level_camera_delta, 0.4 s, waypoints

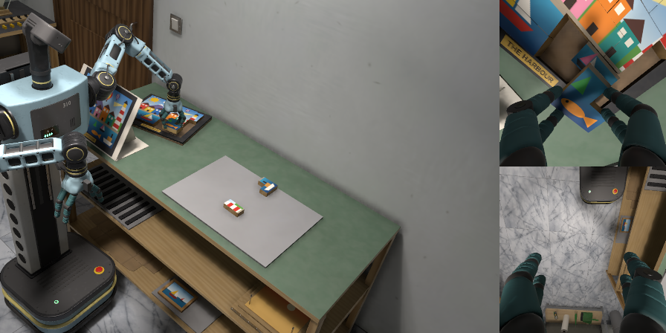R -374 1014 1061, -1 100 0, 57 0 82, 112, tips 19 -66 131, 19 66 131, -19 66 131, -19 -66 131. L -198 1227 1920, -1 100 1, 94 1 35, 55, tips 18 35 131, 19 -36 131, -19 -36 131, -19 36 131. Base. Camera 1301, 9 59 80, 99 -15 0

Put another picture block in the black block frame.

R489494508500500499500 L492498507499500498485t500493499i500513498m500514498r500486498 B438503501
